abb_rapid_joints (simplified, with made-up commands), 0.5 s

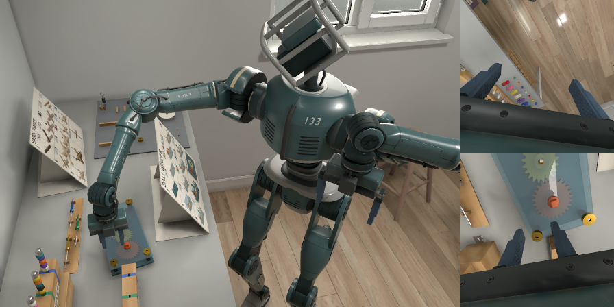R joints 94 41 -125 65 -72 62 148, 555 -355 884, 0 0 -100, -77 63 0, 43. L joints 139 57 -105 109 -56 107 -124, 358 260 1249, 0 0 -100, -4 100 0, 110. Torso joints 448. Base. Camera 1054 414 1932, -65 -43 -63, -57 82 2
T_ROB_R: MoveAbsJ [93.6,41.4,-124.9,65.1,-72.4,62.0,147.7], v10, fine, tool0;
T_ROB_R: g_MoveTo 42.7;
T_ROB_L: MoveAbsJ [138.9,56.8,-104.7,108.7,-56.3,106.8,-124.2], v10, fine, tool0;
T_ROB_L: g_MoveTo 110.0;
Set_torso [448.0];
Set_base [0.0,0.0,0.0];

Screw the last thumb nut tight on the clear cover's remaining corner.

T_ROB_R: MoveAbsJ [96.0,64.0,-122.4,85.8,-84.7,63.3,127.1], v300, fine, tool0;
T_ROB_L: MoveAbsJ [138.9,56.9,-104.7,108.8,-56.3,106.8,-124.2], v10, fine, tool0;
